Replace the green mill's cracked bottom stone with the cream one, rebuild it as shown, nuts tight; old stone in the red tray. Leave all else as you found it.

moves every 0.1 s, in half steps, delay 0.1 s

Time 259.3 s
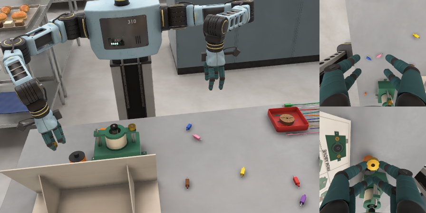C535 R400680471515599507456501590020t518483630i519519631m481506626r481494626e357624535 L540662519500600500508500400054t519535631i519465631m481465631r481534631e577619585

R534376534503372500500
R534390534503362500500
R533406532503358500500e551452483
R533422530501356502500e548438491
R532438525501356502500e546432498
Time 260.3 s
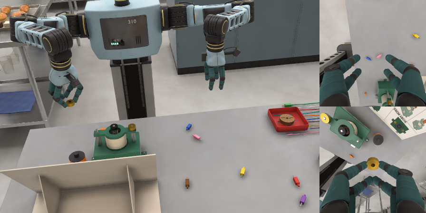C535 R414647481486599510442500419020t518483630i519519631m481506626r481494626e372603533 L540662519500600500508500400054t519535631i519465631m481465631r481534631e577619585

R546536505500356500500
R548560504500360500500
R544590505500378500500
R538610505500402500500
R524610503502436499500
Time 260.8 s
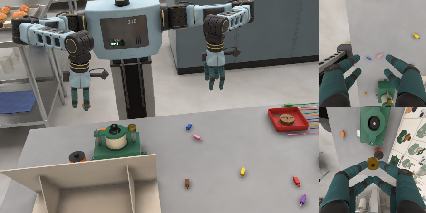C535 R423657481483598494531500405020t518483630i519519631m481506626r481494626e372607531 L540662519500600500508500400054t519535631i519465631m481465631r481534631e577619585

R512594505500466497500
R503564503500486497500
R498536504
hold
hold
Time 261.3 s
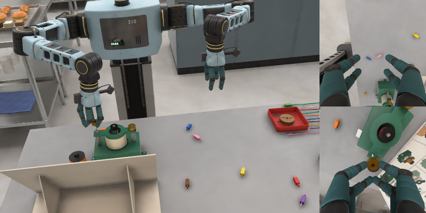C535 R427675481486598490558500419020t518483630i519519631m481506626r481494626e371615530 L540662519500600500508500400054t519535631i519465631m481465631r481534631e577619585

R498500501
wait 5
R497500503
hold
hold
R497510503i500474488
R497522503
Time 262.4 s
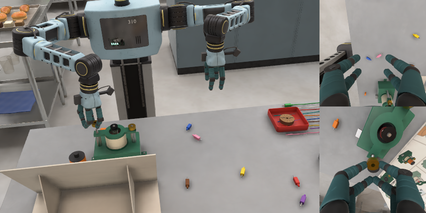C535 R427676481486599490558500418020t518483630i519519631m481506626r481494626e371615530 L540662519500600500508500400054t519535631i519465631m481465631r481534631e577619585

R497528503
R497528503
R497526503
R497522503498504501500
R497514505500528500500
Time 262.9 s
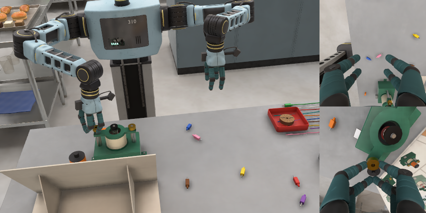C535 R427682481486599490558500418020t519483630i519519631m481506626r481494626e371617529 L540662519500600500508500400054t519535631i519465631m481465631r481534631e577619585

R495506510500560500500
R493502516500596500500
R494502521500624500500
R498502523500640500500
R501502523500646500500
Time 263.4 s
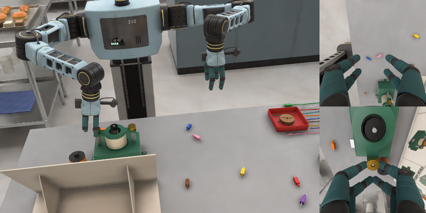C535 R426683484483599499502500400020t518483630i519519631m481506626r481494626e373619528 L540662519500600500508500400054t519535631i519465631m481465631r481534631e577619585

R505502522500648500500
R511502519500648500500e504502499
R513502515500648500500
R516502513500648500500
R516502507502650499500
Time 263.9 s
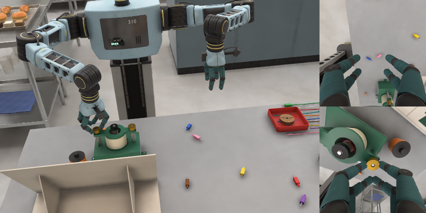C535 R429683488492599514412500453020t518483630i519519631m481506626r481494626e374620528 L540662519500600500508500400054t519535631i519465631m481465631r481534631e577620585

R518502503502650499500
R517502499502648499500
R516502494502648499500e484490506
R514502488502648499500e481488508
R511502485502650499500
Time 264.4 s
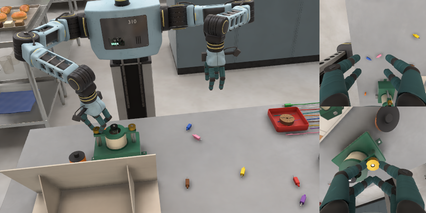C535 R433683487510599514419500558020t518482630i519519631m481506626r481494626e370620529 L540662519500600500508500400054t519535631i519465631m481465631r481534631e577620585

R507502484500650497500
R503502482499648498500
R497502481499648498500
R492502481502648499500e497478505
R489502483500648497500e504470505
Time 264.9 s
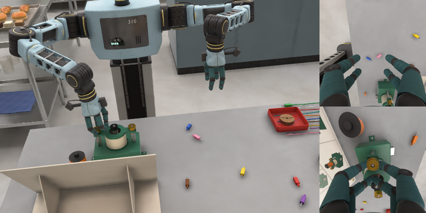C535 R435683483516599497516501599020t518482630i519518631m481506626r481494626e366616531 L540662519500600500508500400054t519535631i519465631m481465631r481534631e577619585

R484502485500648497500e510470502
R480502488499648498500
R478502493500646500500
R479502497500630500500
R482502500500606500500
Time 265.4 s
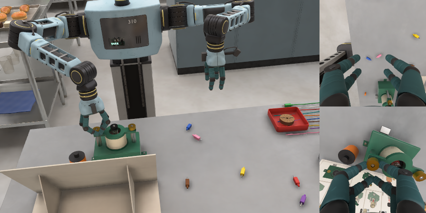C535 R432683479505598484595500531020t518483630i519519631m481506626r481494626e368610532 L540662519500600500508500400054t519535631i519465631m481465631r481534631e577619585

R487502503500566500500
R491502502500532500500
hold
hold
R497502503
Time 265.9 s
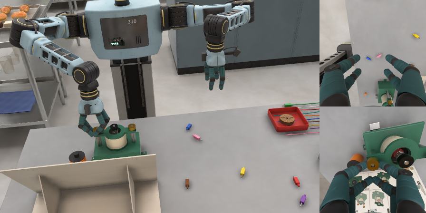C535 R430683479499599483600500493020t518483630i519519631m481506626r481494626e370608532 L540662519500600500508500400054t519535631i519465631m481465631r481534631e577619585

R497498503
hold
hold
R497500503
R497498503
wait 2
Rm500491495r500509495
Rt500514495i500475489
R497500503500496500500t500507498i500488496m500497498r500503498
R498502504500490500500t500499500i500501500m500502500r500498500
R503496503500464500500t500498500i500502500m500504500r500496500
R507486505500428500500t500496500i500504500m500506501r500494501
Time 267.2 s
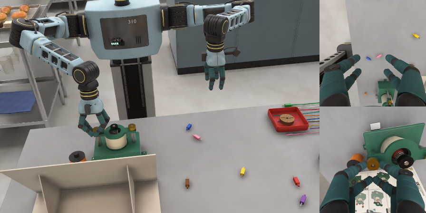C535 R430683479499599483600500497023t518481631i519521631m481507626r481493626e370608532 L540662519500600500508500400054t519535631i519465631m481465631r481534631e577619585

R512482505500392500500t500494500i500505500m500511502r500489502
R513484510500370500500t500496500i500505500m500512503r500488503
R513492512500358500500i500501500m500511503r500489503
R511496517499354498500m500508502
R508498519499352498500m500505502r500495502
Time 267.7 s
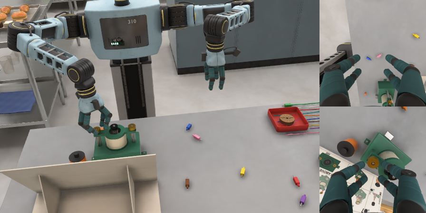C535 R434680481514599490559500581033t518476631i519525631m481522630r481478630e366613532 L540662519500600500508500400054t519535631i519465631m481465631r481534631e577619585

R505498522499354498500m500502501r500498501e503518495
R500498521500354500500
R497498521500352500500r500499500
R494500521500352500500
R488500520500352500500
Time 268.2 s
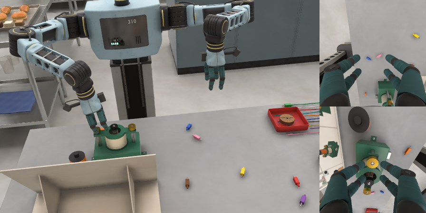C535 R434680485516599506464500593032t518476631i519525631m481524631r481476631e367616531 L540662519500600500508500400054t519535631i519465631m481465631r481534631e577619585

R485500516500354500500
R482498513500354500500
R481498508500354500500
R478498505500352500500e525498492
R479498500500352500500
